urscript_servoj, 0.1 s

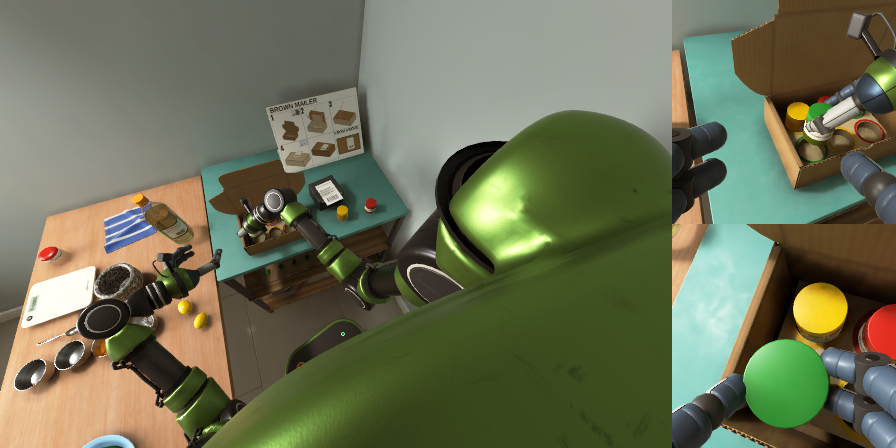R joints -11 9 98 47 -79 83, 599 -29 922, 47 19 -86, 19 -98 -11, 39, tips 0 -28 145, 12 29 147, -12 28 146. L joints 13 -4 123 72 -105 46, 514 120 1052, 68 -53 -50, -61 -79 0, 66, tips 0 42 145, 12 -41 146, -12 -41 146. Torso joints 665. Base. Camera 88 -38 1654, 41 -29 -86, -58 -81 0
servoj([-0.1879, 0.1530, 1.7187, 0.8129, -1.3803, 1.4466]) # right
rq_move(176) # right
set_thumb([0.000, -0.028, 0.145]) # right
set_index([0.012, 0.029, 0.147]) # right
set_middle([-0.012, 0.028, 0.146]) # right
servoj([0.2227, -0.0644, 2.1465, 1.2550, -1.8269, 0.8050]) # left
rq_move(122) # left
set_thumb([0.000, 0.042, 0.145]) # left
set_index([0.012, -0.041, 0.146]) # left
set_middle([-0.012, -0.041, 0.146]) # left
set_torso([0.665])
set_base([0.000, 0.000, 0.0000])

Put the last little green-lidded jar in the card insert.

servoj([-0.1873, 0.1420, 1.6586, 0.8247, -1.3311, 1.3920]) # right
rq_move(205) # right
set_thumb([0.000, -0.016, 0.142]) # right
set_index([0.012, 0.018, 0.144]) # right
set_middle([-0.012, 0.019, 0.144]) # right
rq_move(121) # left
set_thumb([0.000, 0.041, 0.145]) # left
